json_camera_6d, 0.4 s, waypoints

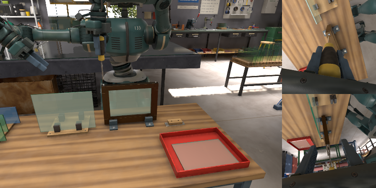R -403 -117 745, 62 61 50, -31 -40 86, 53. L -171 -182 763, -2 91 40, 43 -36 83, 29. Base. Camera 1279, 1 -91 -41
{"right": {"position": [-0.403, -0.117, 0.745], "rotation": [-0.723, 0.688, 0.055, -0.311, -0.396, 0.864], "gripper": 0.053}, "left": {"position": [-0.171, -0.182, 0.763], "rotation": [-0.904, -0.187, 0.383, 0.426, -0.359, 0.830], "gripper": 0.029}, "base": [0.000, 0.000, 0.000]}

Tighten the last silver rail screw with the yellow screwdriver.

{"right": {"position": [-0.402, -0.116, 0.745], "rotation": [-0.723, 0.688, 0.055, -0.311, -0.396, 0.864], "gripper": 0.053}, "left": {"position": [-0.170, -0.169, 0.769], "rotation": [-0.796, -0.259, 0.547, 0.605, -0.313, 0.732], "gripper": 0.001}, "base": [0.000, -0.001, -0.001]}
